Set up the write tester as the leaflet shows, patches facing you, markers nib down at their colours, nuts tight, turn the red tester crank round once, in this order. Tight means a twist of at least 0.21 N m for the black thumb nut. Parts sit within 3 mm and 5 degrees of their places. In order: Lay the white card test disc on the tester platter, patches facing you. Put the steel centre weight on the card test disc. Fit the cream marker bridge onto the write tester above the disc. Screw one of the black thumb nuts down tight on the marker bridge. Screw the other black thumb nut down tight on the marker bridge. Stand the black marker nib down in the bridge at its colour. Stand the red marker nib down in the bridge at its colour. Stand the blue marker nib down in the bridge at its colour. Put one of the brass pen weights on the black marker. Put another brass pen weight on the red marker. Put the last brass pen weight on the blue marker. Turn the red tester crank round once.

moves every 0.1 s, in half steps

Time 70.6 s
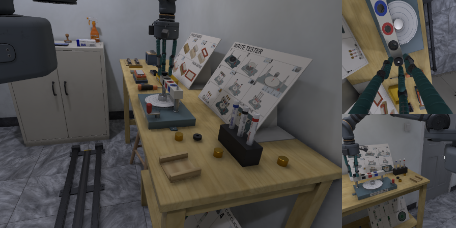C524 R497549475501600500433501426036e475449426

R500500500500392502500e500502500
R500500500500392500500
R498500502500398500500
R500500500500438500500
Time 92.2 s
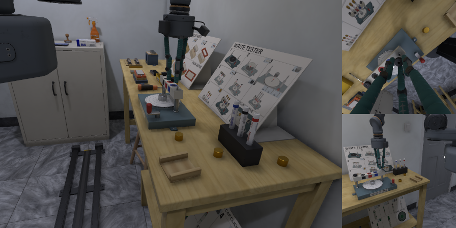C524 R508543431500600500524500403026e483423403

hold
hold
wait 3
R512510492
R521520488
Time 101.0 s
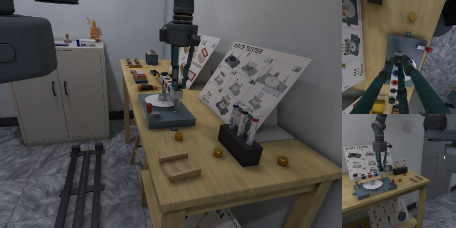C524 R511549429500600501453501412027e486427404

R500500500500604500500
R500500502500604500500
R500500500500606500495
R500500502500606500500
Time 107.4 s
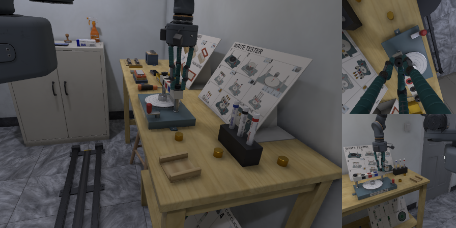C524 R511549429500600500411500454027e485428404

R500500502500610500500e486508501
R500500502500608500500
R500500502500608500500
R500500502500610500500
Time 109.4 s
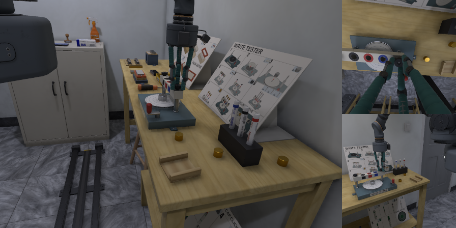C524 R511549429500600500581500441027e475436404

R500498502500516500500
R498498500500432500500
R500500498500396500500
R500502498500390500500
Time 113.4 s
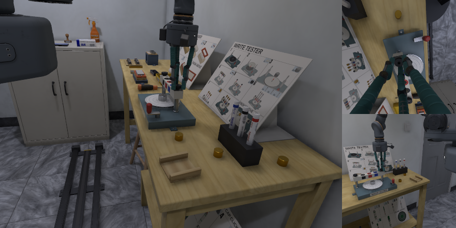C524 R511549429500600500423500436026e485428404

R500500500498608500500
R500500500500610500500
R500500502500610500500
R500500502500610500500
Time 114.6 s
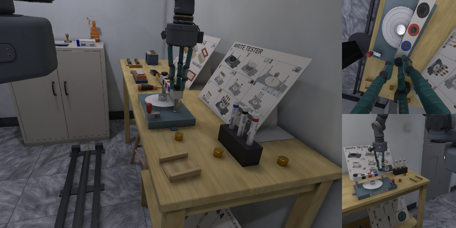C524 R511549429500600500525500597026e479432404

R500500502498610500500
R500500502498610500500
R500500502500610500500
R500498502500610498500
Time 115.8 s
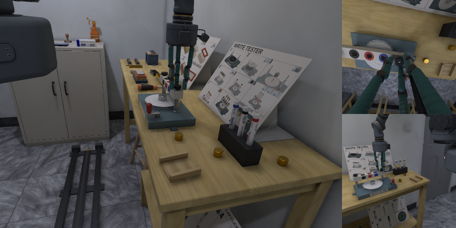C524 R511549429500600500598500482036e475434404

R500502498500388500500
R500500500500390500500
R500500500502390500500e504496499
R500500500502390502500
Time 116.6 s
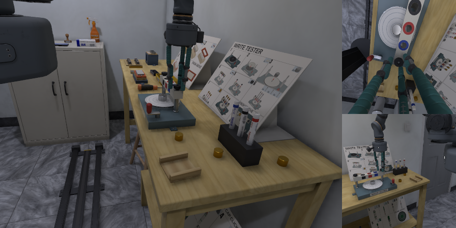C524 R511549429501600500518500598036e478432404

R500500500502390502500
R500500498500390502500
R500500498500390500500
R500500500502392500500
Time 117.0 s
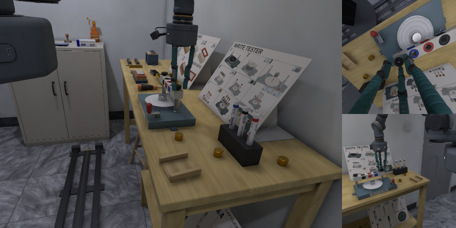C524 R511549429501600500439500579036e480430405

R500500500502392500500
R500500500500390500500
R500500500500390500500
R500500500500390502500
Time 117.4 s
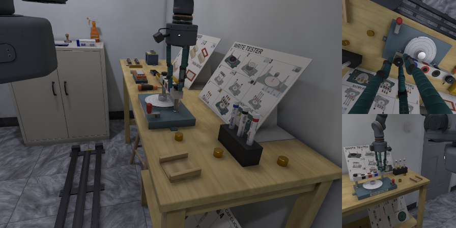C524 R511549429501600500400500508036e482429405

R500500500500392502500
R500500500500392500500
R500500500502390500500
R500500500502390500500
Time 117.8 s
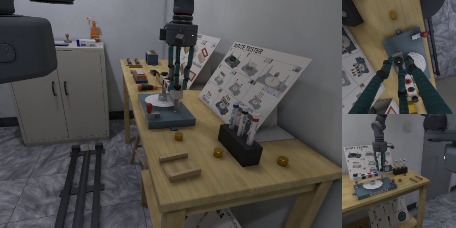C524 R511549429500600501435501424036e485427404

R500500500500392500500
R500500500500392500500
R500500500500398502500
R500500500500436502500
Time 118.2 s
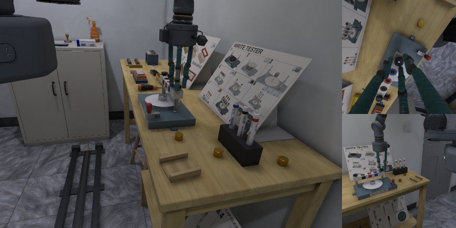C524 R511549429500600500496500400036e487427404

R502500500500478500500
R500500500
hold
R500500500500508500464e493502503
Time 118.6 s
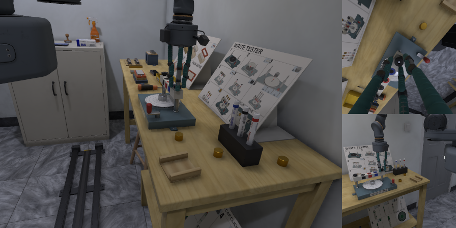C524 R511549429500600500499500400036e487427404

R500500500500544500500e491502502
R498500500500582500500
R500500500500598500500
R500500500500600500500
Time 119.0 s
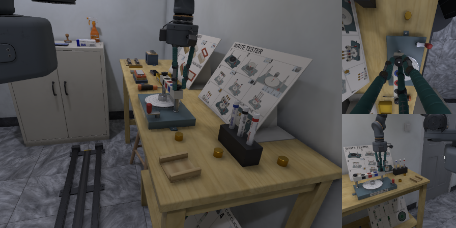C524 R511549429500600501443501418026e486427404

R500500500498602500500
R500500500498602500500
R500500500500602500500
R500500500500600500500
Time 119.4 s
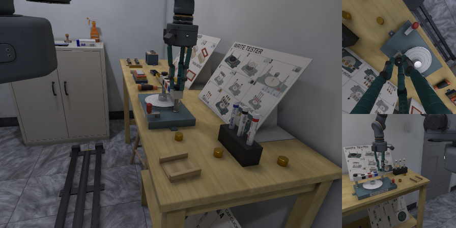C524 R511549429500600500402500482026e484428404

R500500502500602500500
R500500502498602500500e484506501
R500500502498600500500
R500500502500602500500
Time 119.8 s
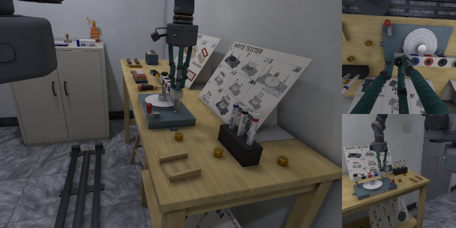C524 R511549429500600500417500556026e482430405

R500498502500600500500
R500498502500600500500
R500498502498602500500
R500498502498602500500
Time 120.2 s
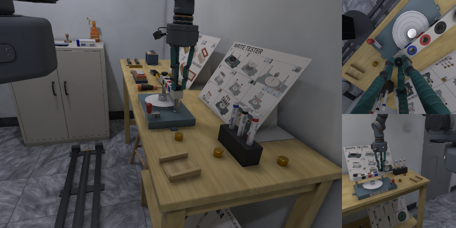C524 R511549429500600500480500598026e480431404

R500498502500600500500
R500498502500600500500
R500498502498600500500
R500498502498600500500
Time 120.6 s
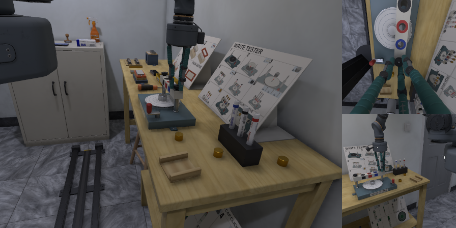C524 R511549429500600500554500584026e479432404

R500498502500602500500
R500498502498602498500
R500498502498602500500e486512499
R500498502500594500500
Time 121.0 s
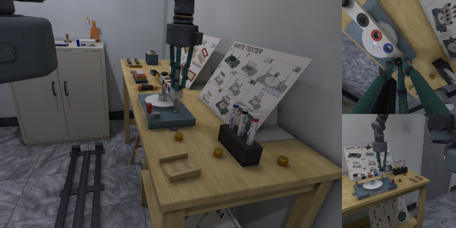C524 R511549429500600500597500525026e477434404

R500498502500562500500
hold
R500498502500508500500
hold
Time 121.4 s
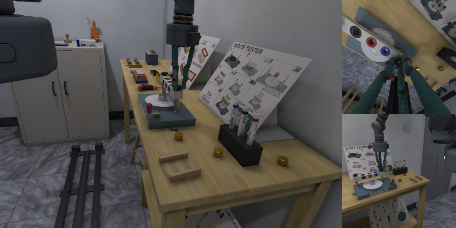C524 R511549429500600500600500507026e476435404

R500498502500506500500
R500498502500524500500
R500498502500542500500
R500498502500534500500
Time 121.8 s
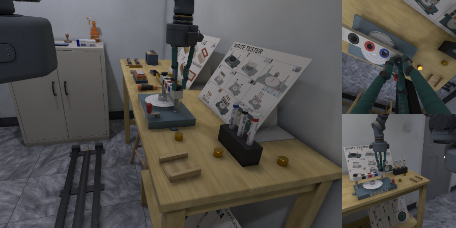C524 R511549429500600500600500490027e475435404

hold
hold
R500498500500502500515
hold
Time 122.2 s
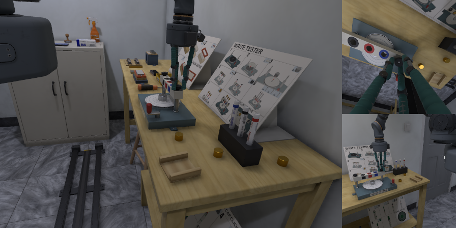C524 R511549429500600500599500486030e475435404

hold
hold
hold
hold
R500498500
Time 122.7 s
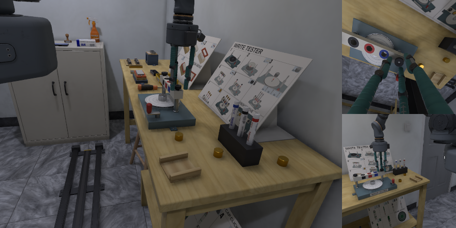C524 R511549429500600500599500486042e475435404

R500480500
R497462506500496500500
R490462533500474500500
R482474564500450500500
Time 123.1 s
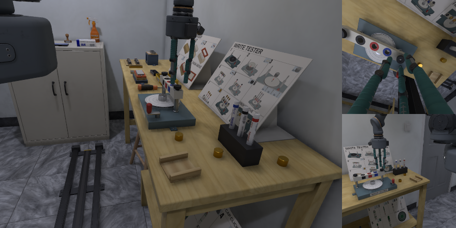C524 R510542432500600500600500495042e473431404

R477490581500440500500
R476498587500438500500
R476500585502440500500
R474500583502440500500
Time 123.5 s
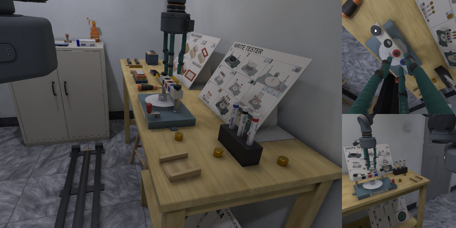C524 R505541451500600500592500540042e471435414

R474500585502440500500
R476502587502440500500
R478508583502440500500
R480518576502442500500
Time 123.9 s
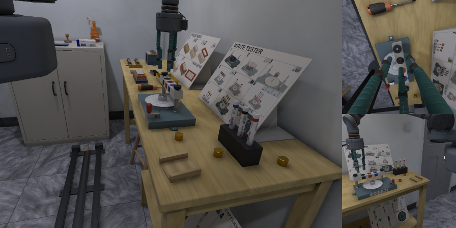C524 R499542469500600500564500577042e470444424

R489532547502464500500
R497540516
R502526500
R502508498
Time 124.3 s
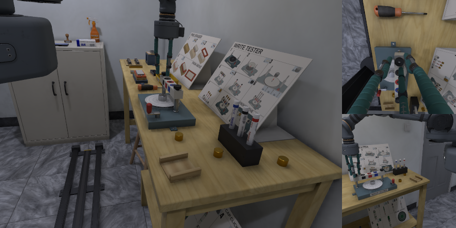C524 R497548475500600500550500586042e470452428

hold
hold
R500500500500500500460
R500500500500500500460
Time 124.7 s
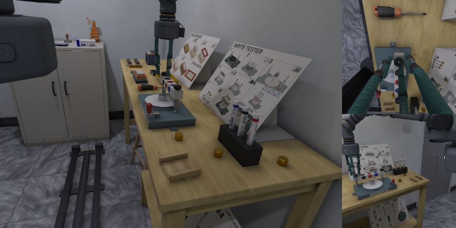C524 R497549475500600500551500586042e470452427

R500500500500500500460
R500500500500500500464
hold
hold
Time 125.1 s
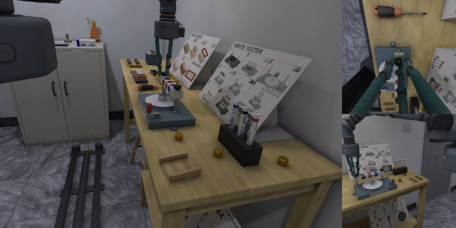C524 R497549475500600500551500586027e470452427

R500500502500508500500
R500500502500546500500
R500500502500588500500
R500500502500608500500
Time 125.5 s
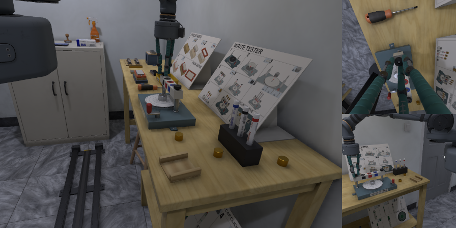C524 R497549475500600500576500565028e470453428

R500500502500612498500
R500500502500612498500
R500500502500602500500
R500500502500566500500
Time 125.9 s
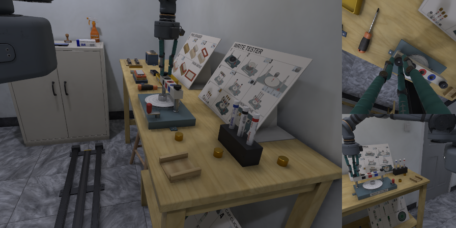C524 R497549475500600500599500490027e468455427

R500500502500524500500
hold
hold
R500500502500530500500
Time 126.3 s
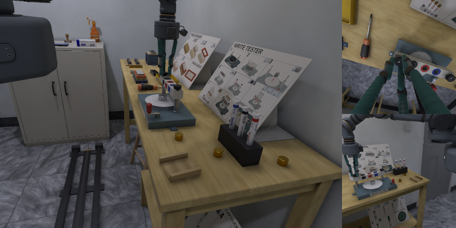C524 R497549475500600500598500479026e468455427

R500500502500554500500
R500500502500546500500
R500500502500524500500
hold
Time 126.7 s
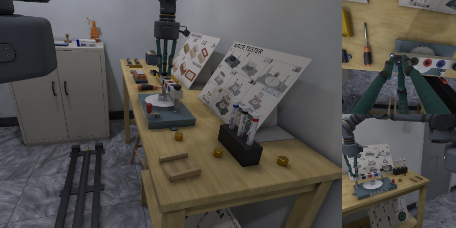C524 R497549475500600500590500457027e467456427

hold
R500500502500504500515
hold
hold
hold
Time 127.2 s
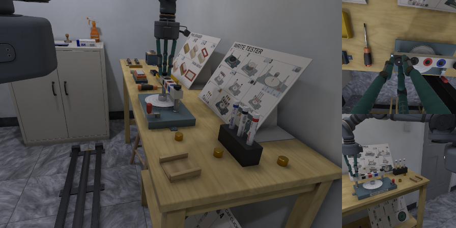C524 R497549475500600500589500455027e467456427

hold
hold
hold
hold
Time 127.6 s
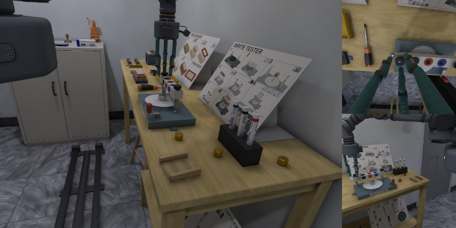C524 R497549475500600500589500454042e467456428

R500488498
R500468500
R510456481500502500482e498474487
R530458451500504500500e504458468
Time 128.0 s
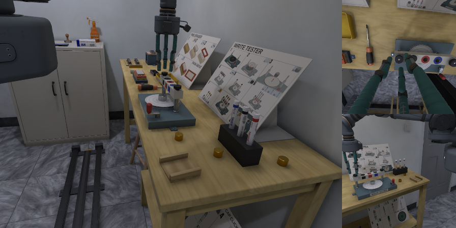C524 R498543474500600500589500454042e467452426

R544470427500506500500
R550486416500508502500
R553498412500508502500
R553502414500508500500
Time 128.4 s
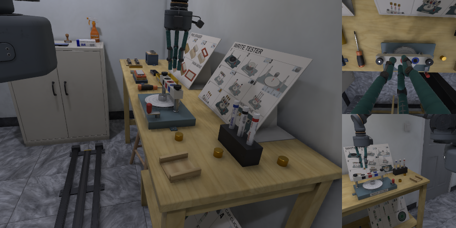C524 R509539456500600501586501449024e471443416

R553500414498508500500
R551500414498506500500
R553500412498506500500
R553500414498508500500
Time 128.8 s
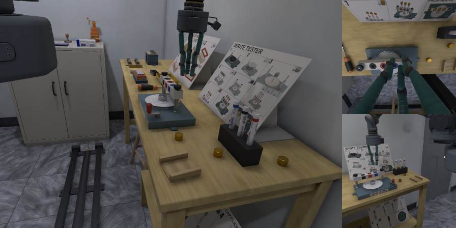C524 R521539437500600501583500444024e477439405

R553500414498508500500
R553500414500508500500
R555500415500508500500
R555500413500508500500
